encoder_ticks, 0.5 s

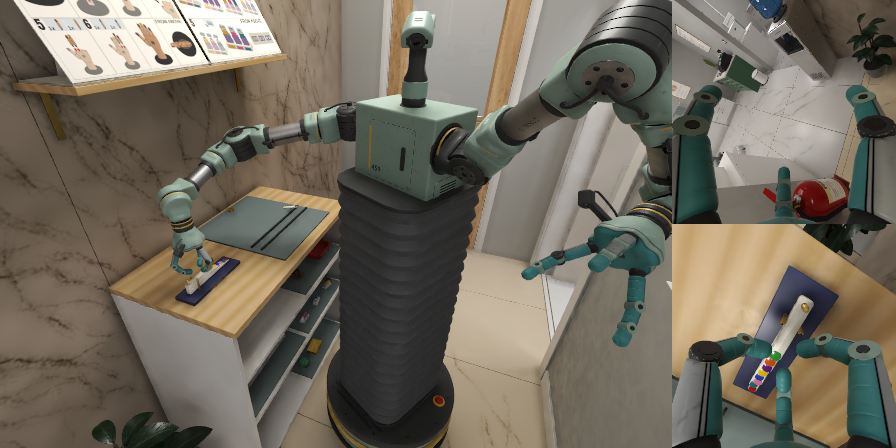R joints 77 43 -99 65 -107 82 -121, 569 -342 63, -3 12 -99, 46 -88 -12, 31, tips 0 -23 133, 21 12 133, -21 12 133. L joints 147 36 85 130 34 131 33, 250 524 392, 90 -13 -41, -26 -92 -30, 142, tips 0 82 147, 71 -41 147, -71 -41 147. Torso joints 498. Base. Camera 761 601 732, -53 -68 -51, -78 63 -1
2927,2537,922,2784,831,2977,674,31,0,-23,133,21,12,133,-21,12,133,3718,2455,3018,3524,2439,3540,2423,142,0,82,147,71,-41,147,-71,-41,147,498,0,0,2048

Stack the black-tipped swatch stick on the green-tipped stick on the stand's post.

2888,2841,927,3253,596,2860,1173,30,0,-24,133,20,12,133,-20,12,132,3717,2455,3019,3523,2440,3540,2424,142,0,82,147,71,-41,147,-71,-41,147,498,0,0,2048
